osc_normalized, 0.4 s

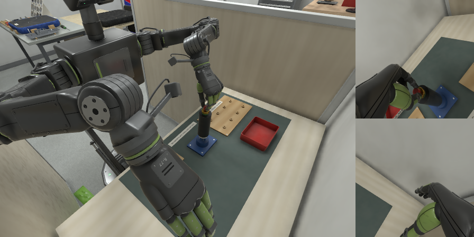R 654 -245 310, 0 0 -100, 100 0 0, 96, tips 15 -12 123, 21 106 124, 4 106 125, -13 107 122, -28 104 102. L 478 111 226, 0 0 -100, -94 33 0, 2, tips 15 -35 124, 16 -60 125, 6 -44 67, -10 -40 59, -21 -40 53. Base. Camera 739 -344 645, -49 55 -68, 77 64 -3

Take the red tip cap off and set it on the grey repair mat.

[0.002, -0.001, -0.002, 0.000, 0.000, 0.000, -1.00, 0.000, 0.000, 0.000, 0.000, 0.000, 0.000, 0.000, 0.000, 0.000, 0.000, 0.000, 0.000, 0.000, 0.000, 0.000, 0.002, 0.000, 0.068, 0.000, 0.000, 0.000, 1.00, 0.000, 0.000, 0.000, 0.000, 0.000, 0.000, 0.001, -0.007, -0.022, 0.001, -0.006, -0.009, -0.001, -0.005, -0.012, 0.000, 0.000, 0.000]
